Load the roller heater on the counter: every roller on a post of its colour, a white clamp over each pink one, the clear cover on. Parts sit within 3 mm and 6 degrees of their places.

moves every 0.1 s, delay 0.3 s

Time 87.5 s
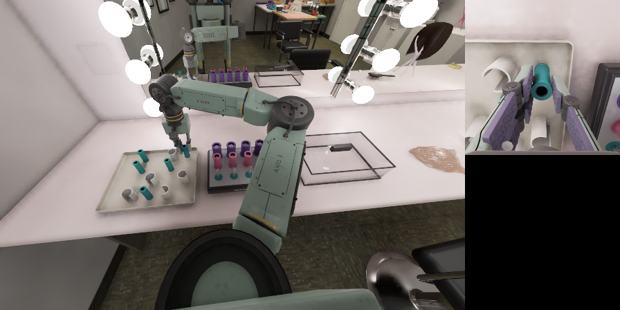C549 R452617367500600500599500510022e536561334 E494549

R531463491
R542475488
R548486487
R551494486
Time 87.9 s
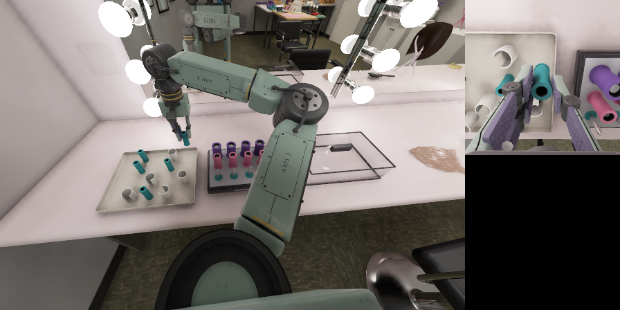C549 R458597365500600501599500510022e538552331 E494549

R553499486
R553501485
R553501485e537504462
R552501486e532492456
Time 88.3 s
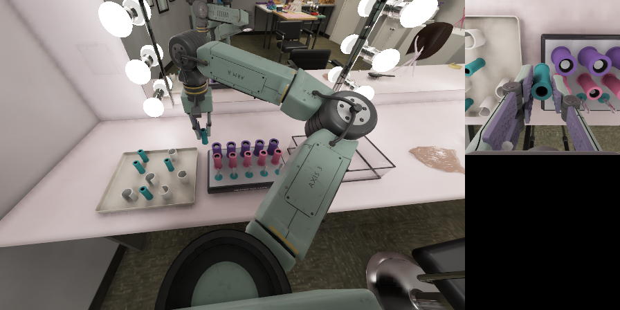C549 R479591360499600501599500510022e555551320 E494549

R552501486e529493454
R553500485
R553500485e523502455
R551500486e518495454
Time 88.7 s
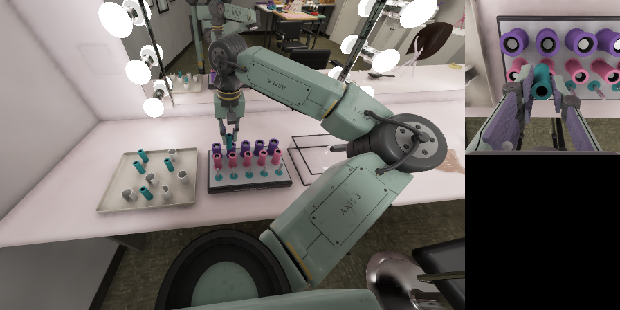C549 R502592354500600501599500510022e571552303 E494549

R553500486e516500455
R552501486e514508461
R548503487
R541505489e507504469
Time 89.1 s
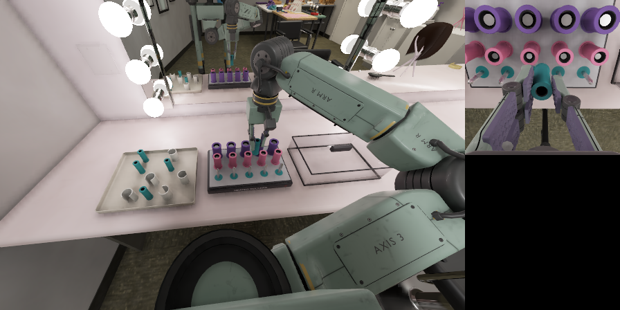C549 R525592347499600500599500510022e581552283 E494549

R527509493e501492475
R514510496e499493487
R505506499
R501502500
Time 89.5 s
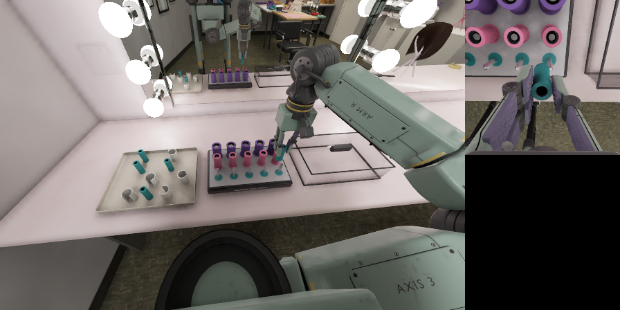C549 R544594342499600500599501510022e587555267 E494549

hold
hold
R500505500
R500510500
R500516500
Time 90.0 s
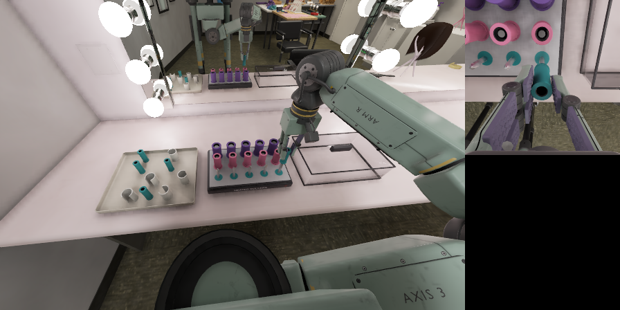C549 R546596341500600500599500510022e587554263 E494549

R500520500
R500524500
R500526500
R500522500
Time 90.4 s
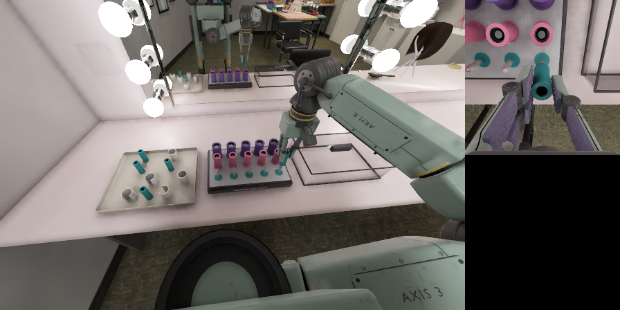C549 R546600341500600500599500510022e587556263 E494549

R500514500500500500510
R499507500500500500508
hold
hold
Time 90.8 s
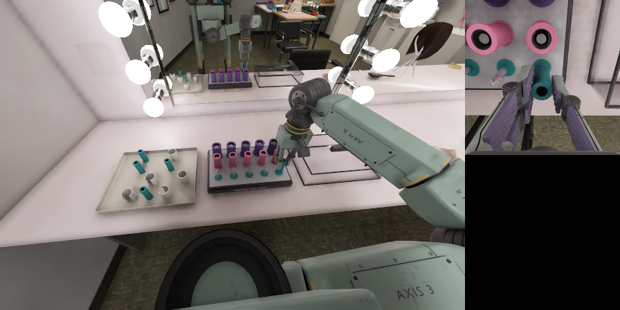C549 R547610341500600500599500510022e589561262 E494549

hold
hold
R501495500
R501490500
R500482500
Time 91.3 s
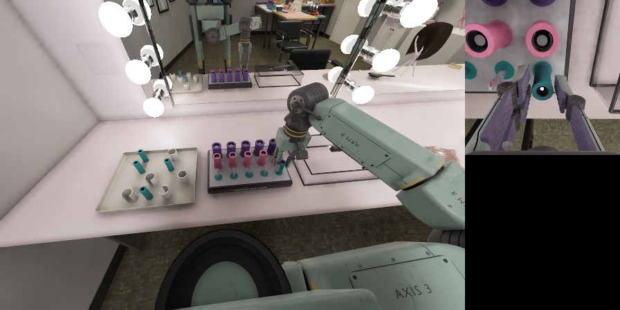C549 R546612342500600500599500510030e589562262 E494549

R497476500
R483477502
R467482503e492481519
R455490504e491482525
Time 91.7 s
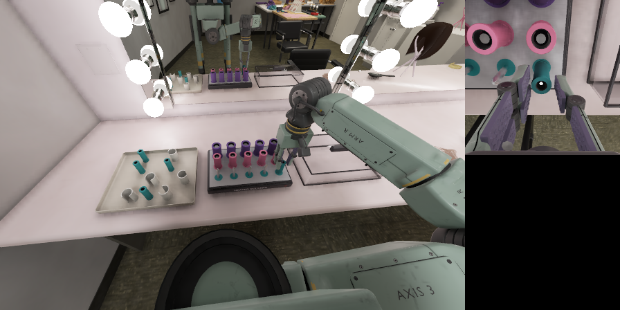C549 R547608342500600500599500510030e588560262 E494549

R450497504e489486531
R450502504e488489533
R449503505e486489535
R448502505e483489537
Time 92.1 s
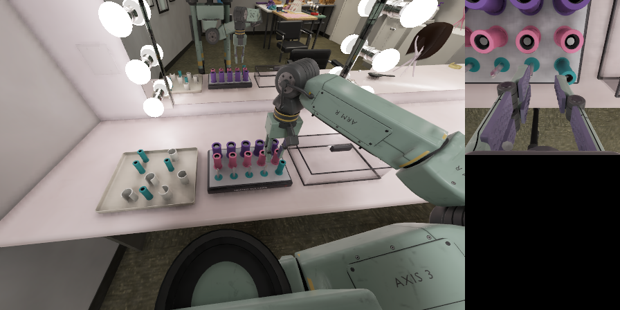C549 R534600343500600500599500510030e585553270 E494549

R449502504e481490536
R449502504e480500541
R448502505e478507545
R448502505e473501542
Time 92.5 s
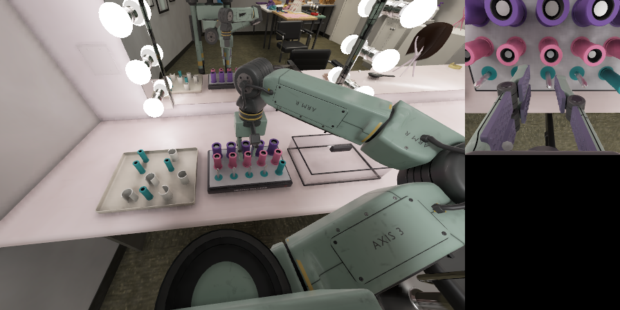C549 R511601345501600500599499510030e579547285 E494549

R448502504
R448503504e467503540
R449504505e464512542
R449505505
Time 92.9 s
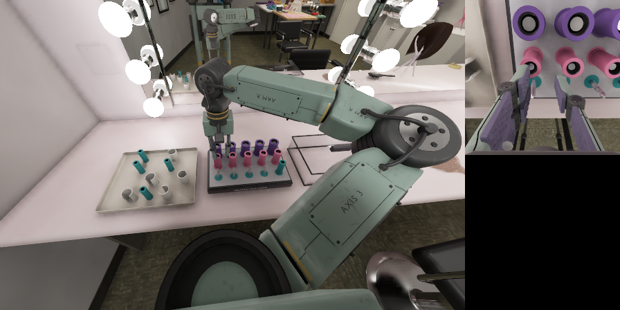C549 R489601346500600500599500510030e568547304 E494549

R448506504
R449506504
R451507505
R454510505
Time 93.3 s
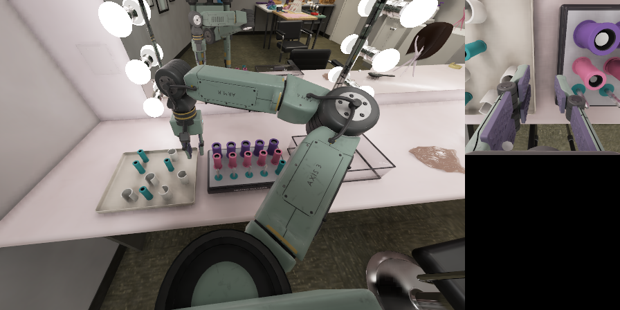C549 R466603348501600499599500510030e551549321 E494549

R462512504
R476513502
R489512501
R498507500
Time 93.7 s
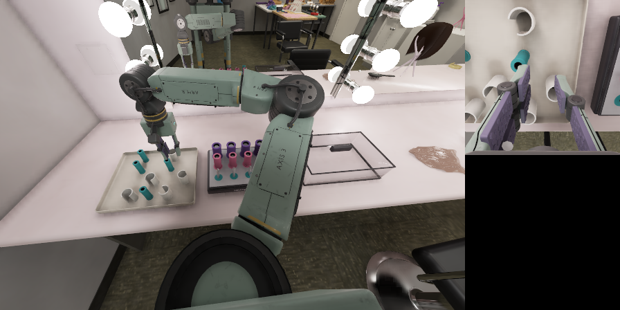C549 R444606350501600500599499510030e532548332 E494549

hold
hold
hold
R500505501
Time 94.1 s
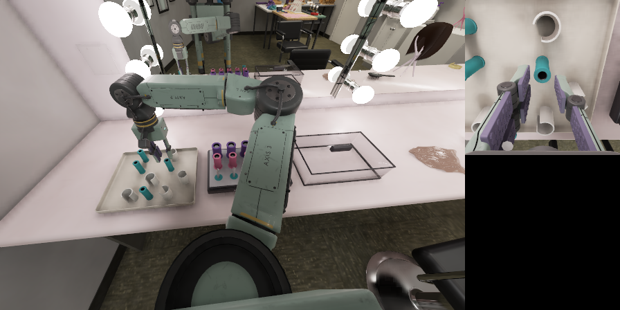C549 R438611350500600500599500510030e526550335 E494549

R500511501
R500517501
R500520500
R500517500
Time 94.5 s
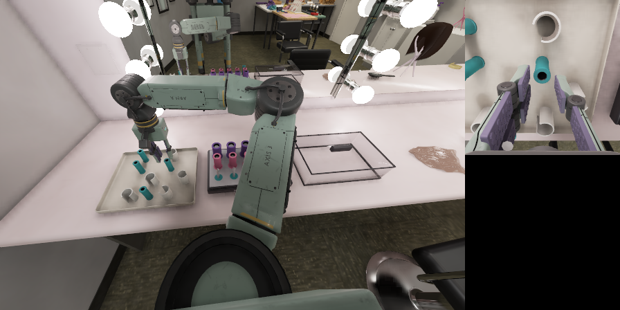C549 R438612350500600500599500510030e527551335 E494549

R500510500500500500488
R500505500
R500502500
R500501500
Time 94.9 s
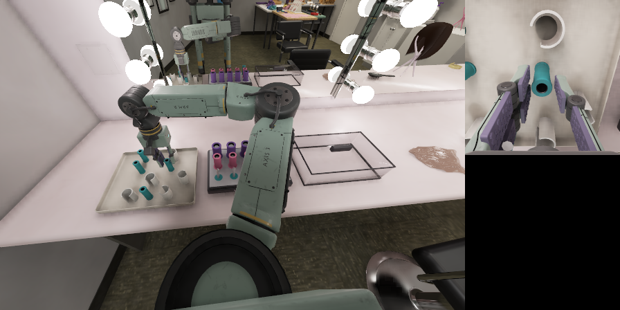C549 R438620350500600500599500510030e527554336 E494549

R500500500
R500495500
R500486500
R500473500
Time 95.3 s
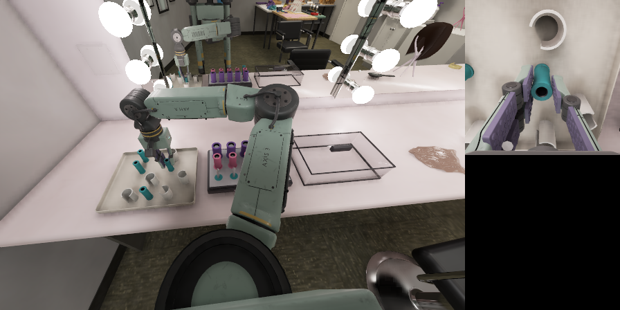C549 R438621351500600500599500510022e527555336 E494549

R502462499
R508456499
R517454498
R530462497
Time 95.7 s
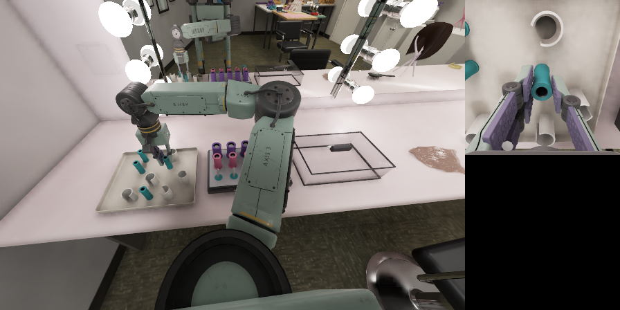C549 R438615350500600500599500510022e527552335 E494549

R542473496
R549484494e542496476
R551493494e543501474
R552498494e543506473
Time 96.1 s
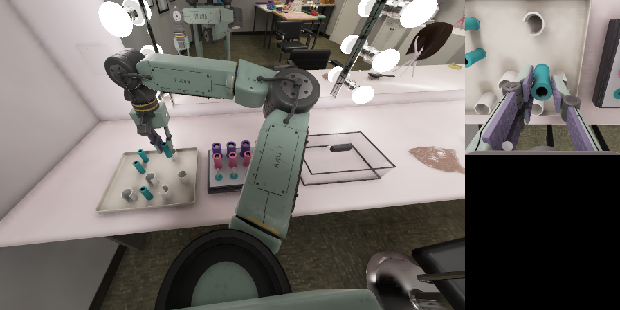C549 R445596350500600500599500510022e533545330 E494549

R553500494e542509471
R553501494e540511469
R554501494e538513467
R553500494e535514466
